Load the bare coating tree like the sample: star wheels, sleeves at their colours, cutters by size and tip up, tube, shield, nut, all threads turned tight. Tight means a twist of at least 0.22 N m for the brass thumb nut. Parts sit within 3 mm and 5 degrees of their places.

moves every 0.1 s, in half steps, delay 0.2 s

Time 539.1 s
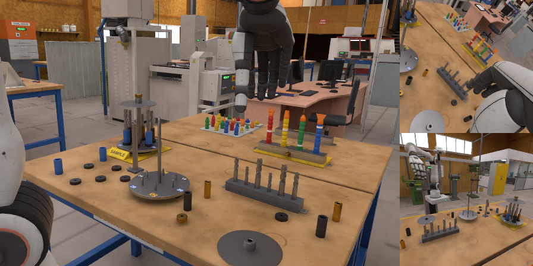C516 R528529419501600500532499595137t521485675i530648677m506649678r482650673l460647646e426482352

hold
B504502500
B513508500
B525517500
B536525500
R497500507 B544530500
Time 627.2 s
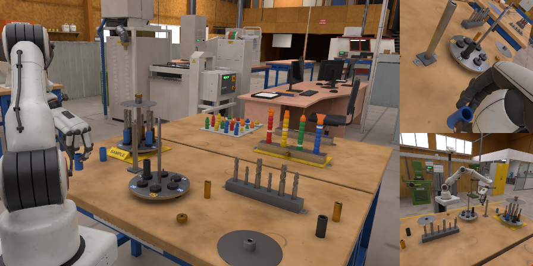C516 R391611537499600501594501466022t521543676i535585678m509586678r486560580l469559573e395506455

R610494462
R611492463498504496500
R611486461498504496500
R609484459
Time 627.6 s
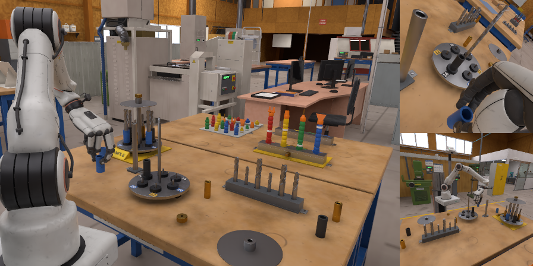C516 R411609530500600500592500461022t521543677i535585678m509586678r486561580l469559572e406497448

R609484457
R603484457
R590486462498500496500
R565492470
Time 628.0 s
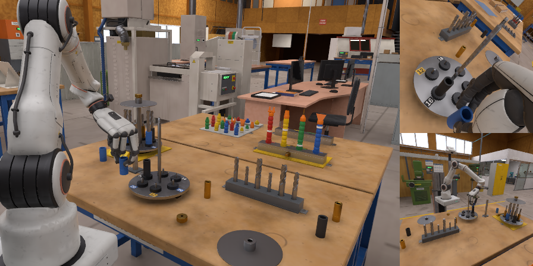C516 R438606520501600500591499459022t521543677i535585678m509586678r486561580l469559572e415491439

R538498482
R516498493
R504496498
hold
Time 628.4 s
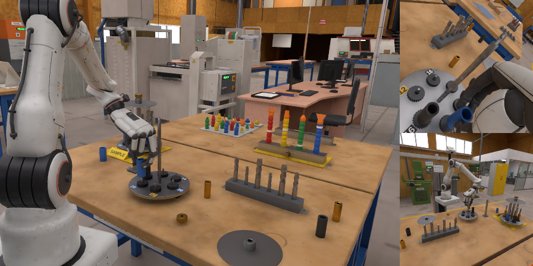C516 R453605514501600499591499459022t521543677i535585678m509586678r486561580l469559572e419489434

Rt503520494
hold
hold
R500498497
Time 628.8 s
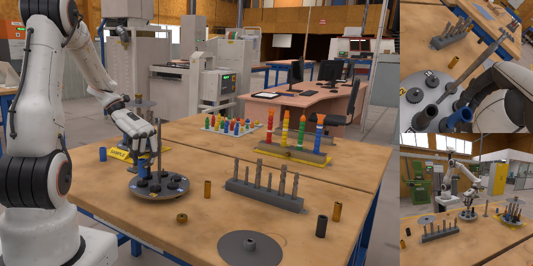C516 R453605514502600499591497459022t521543677i535585678m509586678r486561580l469559572e419489434

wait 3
R500498500
R500500500
R498502499
R500504497
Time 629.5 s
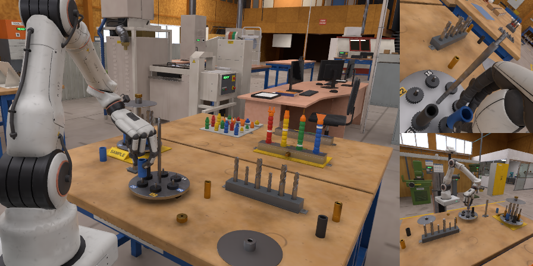C516 R453605514502600499591497459022t522543677i535585678m509586678r486561580l469559572e419489434

R500506497
R501506498
R501506498
R501508498
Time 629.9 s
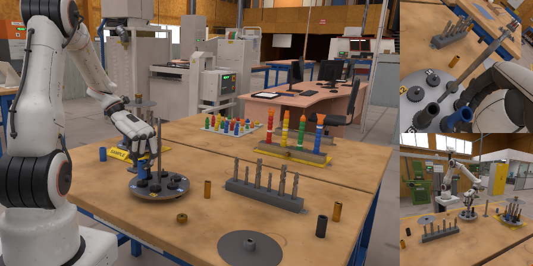C516 R453607514502600499591497459022t522543677i535585678m509586678r486561580l469559572e419489435

R500508497
R501506496
R502506497
R501506498
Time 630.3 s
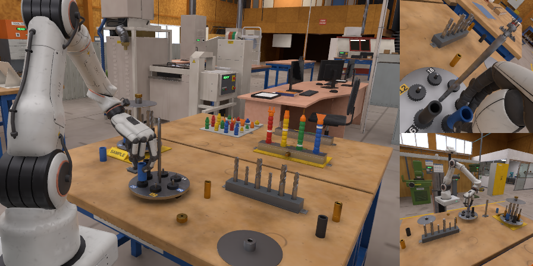C516 R453609514502600499591497459022t522543677i535585678m509586678r486561580l469559572e419490436

R500508497
R500506497
R501504498
hold
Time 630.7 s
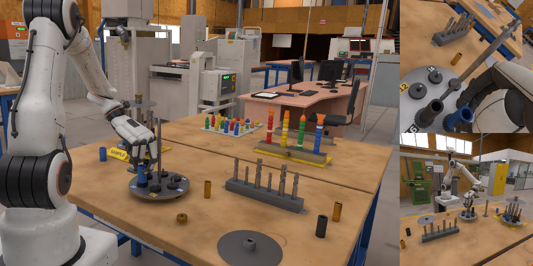C516 R453611514502600499591497459022t522543677i535585678m509586678r486561580l469559572e419490437

R501496498
hold
hold
R500498497
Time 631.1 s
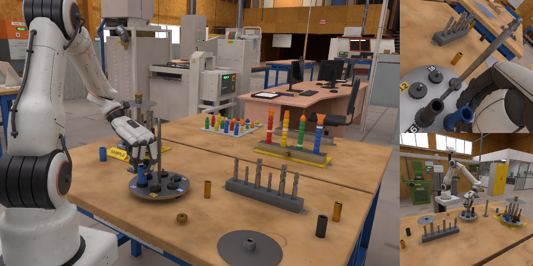C516 R453612514502600499591497459022t522543676i535586678m509586678r486561580l469559572e419490438

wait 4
Rt501512497i498493498m500495498
Rt500502500i500499500m500499500
R501496498t500499500i500501500m500501500
R501492498t500499500i500501500m500501500
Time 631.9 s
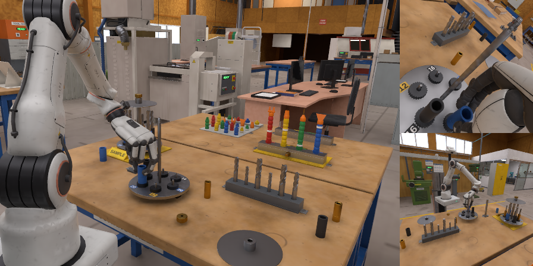C516 R453612514502600499591497459022t522543677i535586678m509587678r486561580l469559572e419490438

R501478498t500499499i500502499m500502499
R502462497t500498500i500502500m500502500
R513460490t500493500i500509500m500508500r500498503l501498503
R530464478500498500500i499509500m500509500r500496505l501497504
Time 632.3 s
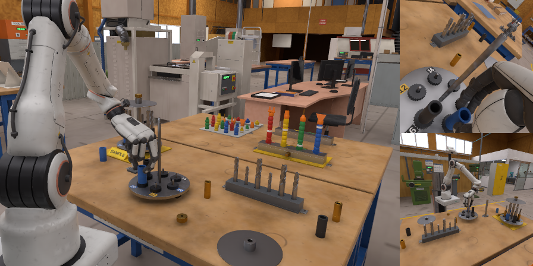C516 R453608514502600499591497459027t522541676i535588678m509590678r486561580l469559572e419490436

R560466461t500497500m500506500r500496506l501497508
R583464444500496500500r500499508
R601464435500496500500r500500506l501499505
R604466434500496500500r500501505
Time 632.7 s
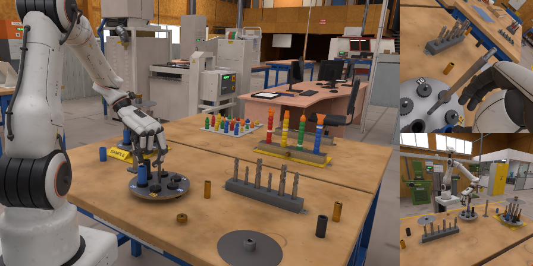C516 R460601510502600499592497460042t522535677i534597678m509598678r486557585l469556577e421487429

R608468435500496500500r500500503l500500503
R608470438500496497500r500500503l500500502
R612474441500496497500l500500502
R611478445500494497500
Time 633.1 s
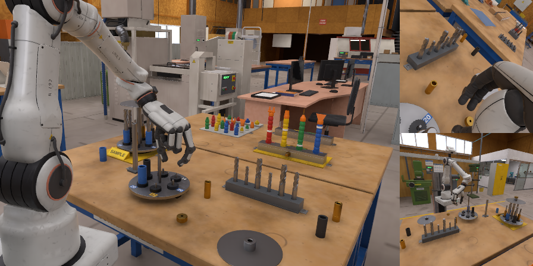C516 R485593494500600500593500464041t522535677i534598678m509598678r486557592l469555583e424483415

R615482449500494497500
R617484456500492497500
R623490465500492497500
R624496473500492497500
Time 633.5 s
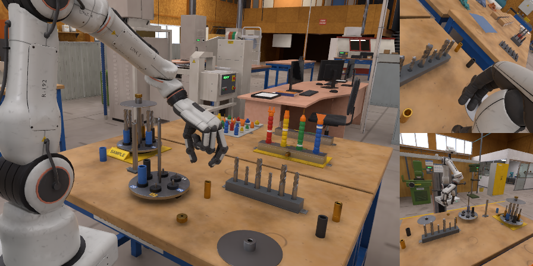C516 R507589484500600500595500468041t522535677i534598678m509598678r486557594l469555585e425482409

R623506483500490497500
R624512492500490497500
R623518496501492496500
R625524498501494496500
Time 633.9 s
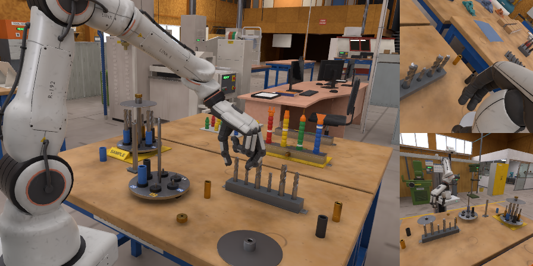C516 R537589478499600500597501476041t522535677i534598678m509598678r486557594l469555585e434484414

R627526492501496496500
R625526485
R622528479502502497500
R619530480
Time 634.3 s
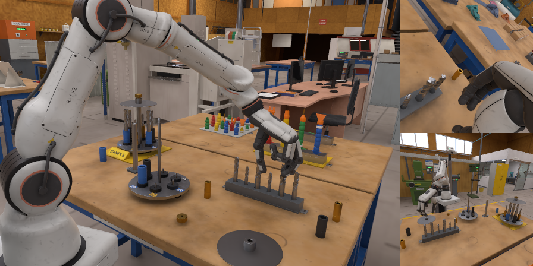C516 R565594476499600499598501480041t522535677i534598678m509598678r486557594l469555585e451490422

R620538481501504496500
R617542488501506496500
R612548498
R605550507501502496500
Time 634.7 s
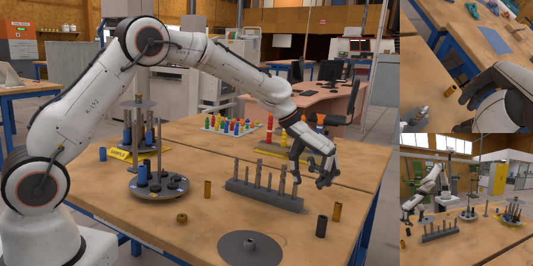C516 R588600472498600500598501479041t522535677i534598678m509598678r486557594l469555585e469502427

R581544511501502496500
R560534512
R531518509
R509506505
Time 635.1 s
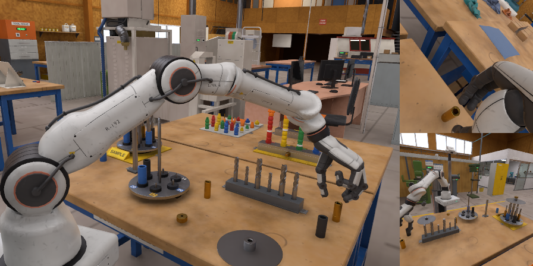C516 R611612473498600500597502477041t522535677i534598678m509598678r486557594l469555585e486522432

hold
hold
hold
hold
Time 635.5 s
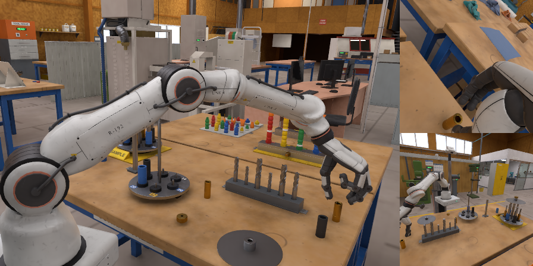C516 R614613474500600500597500476041t522535677i534598678m509598678r486557594l469555585e489527433

hold
R496496502
hold
hold
hold
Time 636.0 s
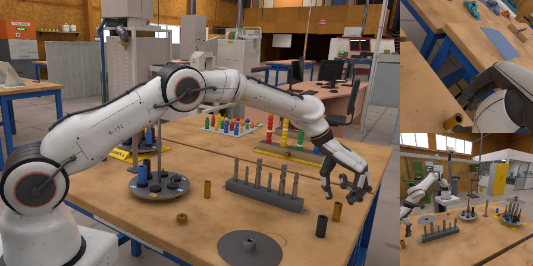C516 R614613474500600500597500476041t522535677i534598678m509598678r486557594l469555585e489527433

R498504496t500505500i500495500m500495500
R497514495
R497526495t500505500i500495500m500494500
R497534498t500504500i500495500m500494500
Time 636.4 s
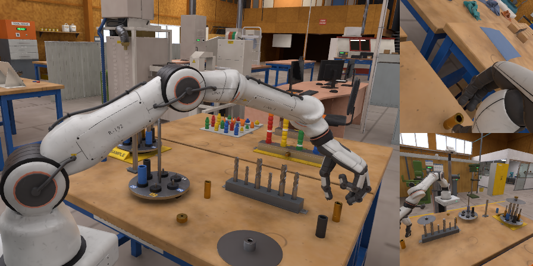C516 R614614474500600500597500476036t522538677i534595678m509595678r486557594l469555585e489527433

R496530499t499504500i500495500m500494500
R497520500t499504500i500494500m500494500
R498506499t500504500i500494500m500494500
Rt500504500i500494500m500494500
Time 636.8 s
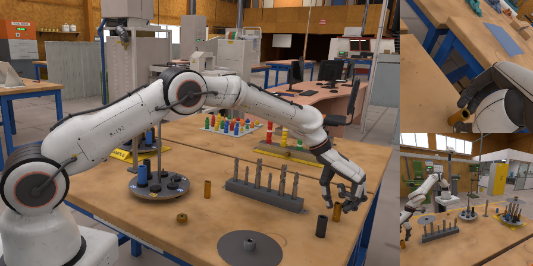C516 R614621474500600500597500476024t521543677i534589678m509587678r486557594l469555585e490529433

Rt500504500i500494500m500494500
Rt500501499i499498499m500499499
Rt501508497i499496498m500497497r500500498l501501498
Rt501516495i498494497m500494496r500500496l501501496
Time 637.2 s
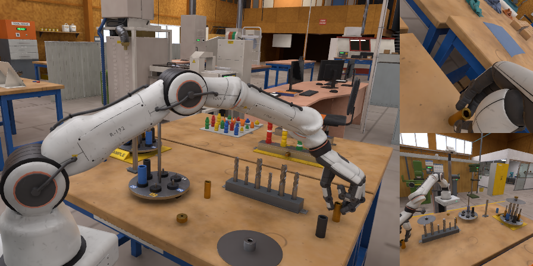C516 R614622473500600500597500476016t521546677i535583679m509582679r486557594l469555585e490529433

Rt502519494i498491497m500492496r500500496
Rr500500496l501501496
R498494499r500500496l501501497
R497492498t501516495m499492497r500500496l501501497
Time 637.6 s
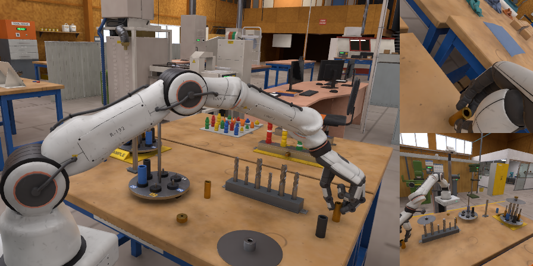C516 R614622473500600500597500476013t522548676i534583678m509582677r486557590l470556581e490529433

Rr500501496l500501497
hold
Rr499501496l500501497
hold
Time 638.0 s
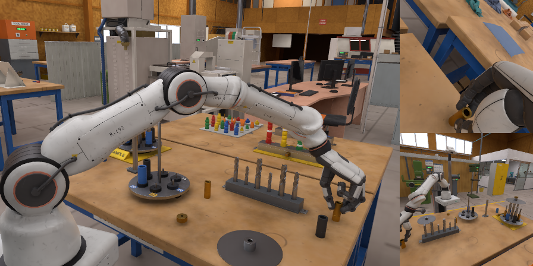C516 R614622473500600500597500476013t522548676i534583678m509581677r486558585l470558576e490529433

R497490500r499501497l500501497
R494478501
R476468501r500502498
R447464506
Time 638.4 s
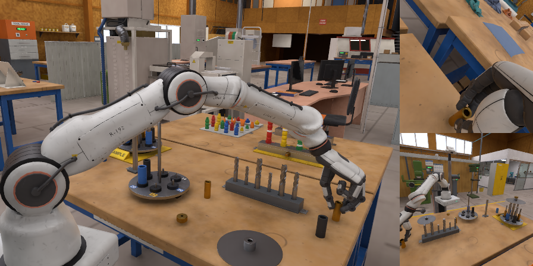C516 R614621473500600500597500476013t522548676i534583678m508581678r486559582l469559574e490529433

R419462512
R395460516
R384462517
R378462518499500502500
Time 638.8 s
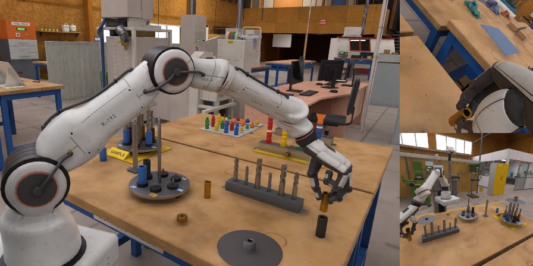C516 R601613476501600501597499476013t522548676i534583678m508581678r486560580l469559572e482517432

R378466518
R374468520
R374470520
R376472521
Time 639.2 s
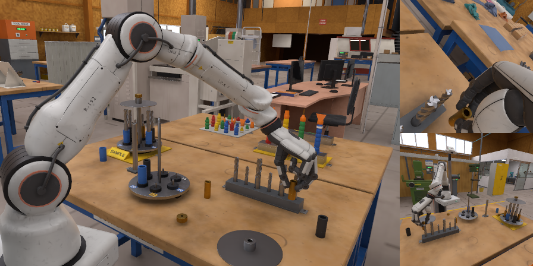C516 R575606480502600501597498476013t522548676i534583678m508581678r486560580l469559572e465500429

R373476524498500503500
R375480525498498503500
R378488525
R375494528500496503500
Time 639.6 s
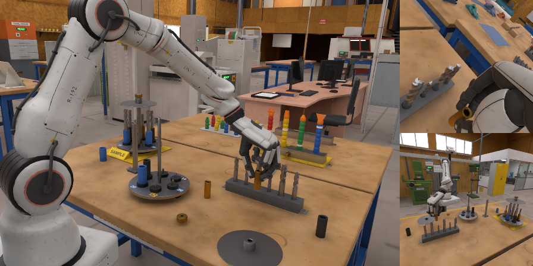C516 R548601485502600500597498477013t522548676i534583678m508581678r486560580l469559572e448490425

R378500531500494503500
R378506531499494504500
R378512533498492503500
R382516536499488502500
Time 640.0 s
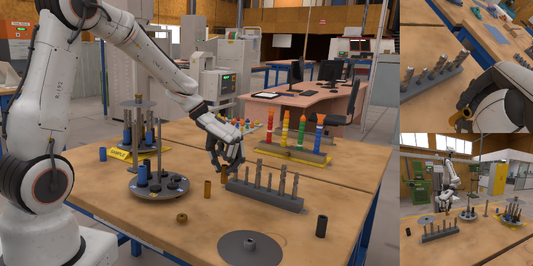C516 R521600492503600500598497480013t522548676i534583678m508581678r486560580l469559572e435485420

R380514535500482503500t500516496i498490497r500501499
R378508531500478503500
R378504525500478503500
R376504521500482503500
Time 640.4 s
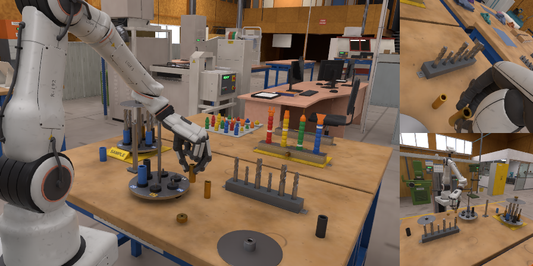C516 R495603499504600500599496490013t521548676i534583678m508581678r486561580l469559572e427484417

R393504515499490504500
R417506511499494504500
R451504504
R479502501
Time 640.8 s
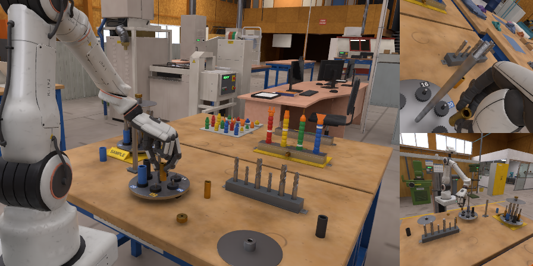C516 R472604503504600500600496501013t521548676i534583678m508581678r486561579l469559572e422483413

hold
hold
hold
hold
